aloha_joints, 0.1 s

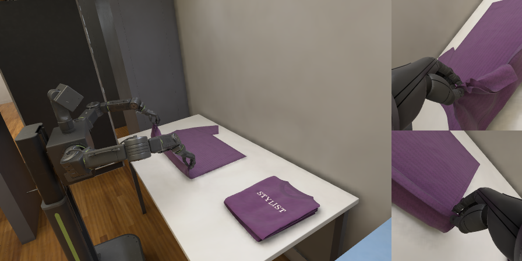R joints 106 36 -122 95 -105 50 -118, 586 -151 78, -14 -2 -99, 98 10 -14, 0, tips 16 42 101, 19 53 107, 3 48 105, -10 43 102, -23 45 92. L joints 107 77 -103 107 81 -54 23, 538 350 177, 5 -2 -100, -98 19 -5, 0, tips 13 -37 103, 18 -49 105, 3 -49 104, -10 -45 102, -24 -47 92. Torso joints 654. Base. Camera 272 -1269 804, 30 86 -41, 92 -38 -12
[1.870, 1.335, -1.804, 1.861, 1.406, -0.948, 0.404, 0.00, 0.013, -0.037, 0.103, 0.018, -0.049, 0.105, 0.003, -0.049, 0.104, -0.010, -0.045, 0.102, -0.024, -0.047, 0.092, 1.855, 0.624, -2.124, 1.652, -1.836, 0.881, -2.068, 0.00, 0.016, 0.042, 0.101, 0.019, 0.053, 0.107, 0.003, 0.048, 0.105, -0.010, 0.043, 0.102, -0.023, 0.045, 0.092, 0.654, 0.000, 0.000, 0.000]

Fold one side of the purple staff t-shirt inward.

[1.852, 1.271, -1.805, 1.781, 1.391, -0.941, 0.430, 0.00, 0.015, -0.052, 0.096, 0.017, -0.039, 0.101, 0.003, -0.046, 0.103, -0.010, -0.045, 0.102, -0.024, -0.047, 0.092, 1.840, 0.601, -2.112, 1.588, -1.785, 0.880, -2.127, 0.00, 0.016, 0.053, 0.096, 0.017, 0.036, 0.101, 0.004, 0.044, 0.103, -0.010, 0.044, 0.102, -0.023, 0.045, 0.092, 0.654, 0.000, 0.000, 0.000]
